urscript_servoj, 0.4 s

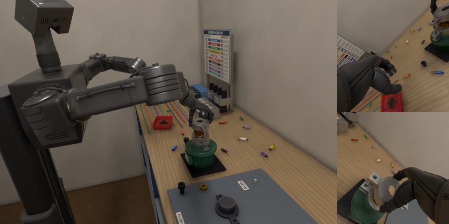R joints 101 19 -110 98 60 -68 89, 564 -3 203, 0 0 -100, 100 1 0, 69, tips 12 -3 105, 20 79 106, 5 79 106, -8 36 47, -19 35 42. L joints 107 78 -107 133 60 -67 62, 453 273 240, 0 0 -100, -100 0 0, 32, tips 12 -17 104, 20 -61 105, 5 -62 105, -8 -34 56, -18 -33 50. Torso joints 832. Base. Camera 285 -818 604, 17 91 -37, 97 -22 -9
servoj([1.7696, 0.3264, -1.9119, 1.7035, 1.0426, -1.1799, 1.5487]) # right
rq_move(36) # right
set_thumb([0.012, -0.003, 0.105]) # right
set_index([0.020, 0.079, 0.106]) # right
set_middle([0.005, 0.079, 0.106]) # right
set_ring([-0.008, 0.036, 0.047]) # right
set_little([-0.019, 0.035, 0.042]) # right
servoj([1.8715, 1.3608, -1.8714, 2.3255, 1.0475, -1.1769, 1.0878]) # left
rq_move(155) # left
set_thumb([0.012, -0.017, 0.104]) # left
set_index([0.020, -0.061, 0.105]) # left
set_middle([0.005, -0.062, 0.105]) # left
set_ring([-0.008, -0.034, 0.056]) # left
set_little([-0.018, -0.033, 0.050]) # left
set_torso([0.832])
set_base([0.000, 0.000, 0.0000])

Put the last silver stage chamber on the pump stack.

servoj([1.7650, 0.3268, -1.9136, 1.7058, 1.0358, -1.1791, 1.5534]) # right
rq_move(84) # right
set_thumb([0.013, 0.021, 0.106]) # right
set_index([0.019, 0.064, 0.106]) # right
set_middle([0.005, 0.066, 0.104]) # right
servoj([1.8716, 1.3615, -1.8714, 2.3269, 1.0470, -1.1773, 1.0884]) # left
set_thumb([0.013, -0.017, 0.104]) # left
set_little([-0.018, -0.033, 0.049]) # left
set_base([0.000, 0.000, -0.0002])
